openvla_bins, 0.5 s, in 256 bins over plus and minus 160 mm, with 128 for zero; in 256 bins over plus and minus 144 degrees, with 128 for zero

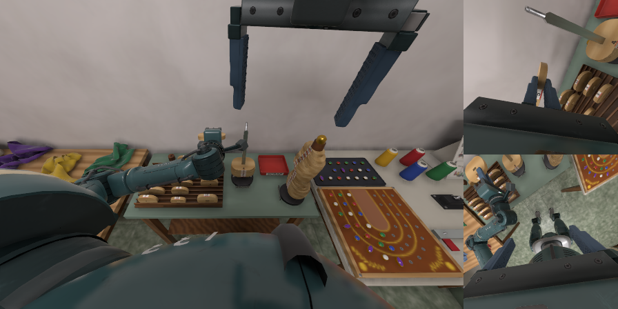R 67 -59 184, 0 69 72, 95 23 -22, 110. L -55 -56 548, -1 -37 93, 1 93 37, 13. Base. Head 18 46. Camera 1432, 0 -69 -72

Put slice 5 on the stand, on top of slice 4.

128 128 128 128 128 128 255 194 91 109 144 128 128 20 128 128 128 128 128
